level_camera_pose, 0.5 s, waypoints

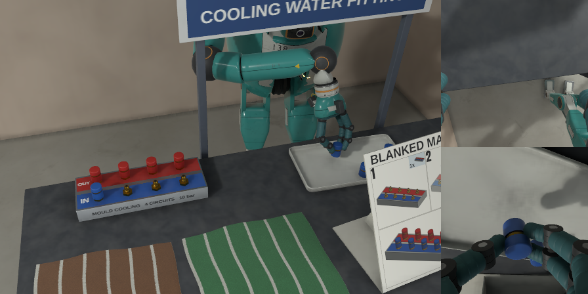R 301 815 974, 22 92 -32, 84 -2 54, 15, tips 0 -16 144, 12 17 146, -12 16 146. L 723 612 1133, 1 99 -13, -100 0 -7, 126, tips 0 75 145, 12 -74 147, -12 -74 147. Base. Camera 877, 0 64 77, 100 1 0
R575704493522592468584498554015t500500500i500500500m500500500 L681653533501599487400500493126t500500500i500500500m500500500 B500500500

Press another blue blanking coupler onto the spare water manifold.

R534702515511594468595500531001t500526486i500478490m500477490
